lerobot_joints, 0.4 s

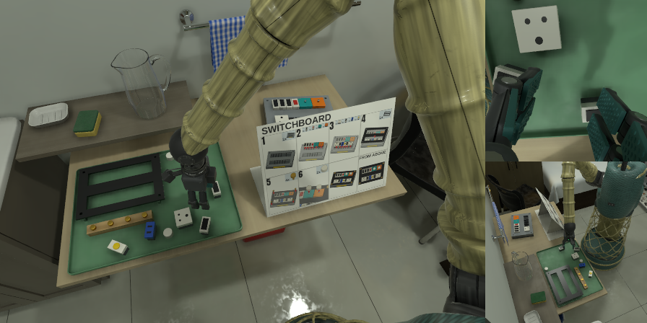R joints 140 10 13 115 -32 -31 3, 670 -179 95, 0 -1 -100, 48 -88 0, 60. Torso joints 561. Base. Camera 367 64 800, 31 -47 -82, -83 -55 0
{"j1.pos": 140.3, "j2.pos": 9.9, "j3.pos": 12.7, "j4.pos": 114.7, "j5.pos": -31.9, "j6.pos": -31.4, "j7.pos": 3.3, "grip.pos": 54, "t1.pos": 561.5, "forward.pos": 0.0, "left.pos": 0.0, "turn_left.pos": 0.0}

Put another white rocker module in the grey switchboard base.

{"j1.pos": 140.8, "j2.pos": 4.7, "j3.pos": 15.4, "j4.pos": 117.8, "j5.pos": -29.0, "j6.pos": -27.7, "j7.pos": 8.2, "grip.pos": 54, "t1.pos": 561.5, "forward.pos": 0.0, "left.pos": 0.0, "turn_left.pos": 0.0}
